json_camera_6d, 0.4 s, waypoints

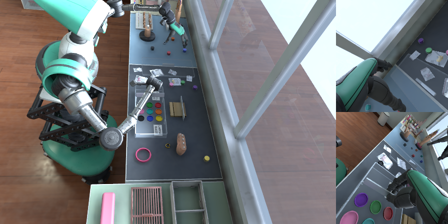R -99 -103 1338, -8 60 80, -4 -80 60, 0, tips 15 40 124, 23 54 126, 6 54 125, -11 43 56, -22 42 51. L 50 -434 1506, -14 61 78, -96 -28 4, 96, tips 15 12 123, 21 -106 124, 4 -106 125, -13 -107 122, -28 -104 102. Base. Camera 1827, 14 -61 -78
{"right": {"position": [-0.099, -0.103, 1.338], "rotation": [-0.996, -0.015, -0.087, -0.041, -0.799, 0.600], "gripper": 0.000, "thumb": [0.015, 0.040, 0.124], "index": [0.023, 0.054, 0.126], "middle": [0.006, 0.054, 0.125], "ring": [-0.011, 0.043, 0.056], "little": [-0.022, 0.042, 0.051]}, "left": {"position": [0.050, -0.434, 1.506], "rotation": [-0.249, 0.742, -0.622, -0.958, -0.284, 0.044], "gripper": 0.096, "thumb": [0.015, 0.012, 0.123], "index": [0.021, -0.106, 0.124], "middle": [0.004, -0.106, 0.125], "ring": [-0.013, -0.107, 0.122], "little": [-0.028, -0.104, 0.102]}, "base": [0.000, 0.000, 0.000]}

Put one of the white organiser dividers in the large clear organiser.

{"right": {"position": [-0.102, -0.101, 1.344], "rotation": [-0.996, -0.014, -0.087, -0.041, -0.799, 0.600], "gripper": 0.000, "thumb": [0.016, 0.052, 0.120], "index": [0.022, 0.047, 0.124], "middle": [0.006, 0.049, 0.123], "ring": [-0.011, 0.043, 0.055], "little": [-0.022, 0.041, 0.051]}, "left": {"position": [0.050, -0.434, 1.506], "rotation": [-0.249, 0.742, -0.622, -0.958, -0.284, 0.044], "gripper": 0.096, "thumb": [0.015, 0.012, 0.123], "index": [0.021, -0.106, 0.124], "middle": [0.004, -0.106, 0.125], "ring": [-0.013, -0.107, 0.122], "little": [-0.028, -0.104, 0.102]}, "base": [0.000, 0.000, 0.000]}
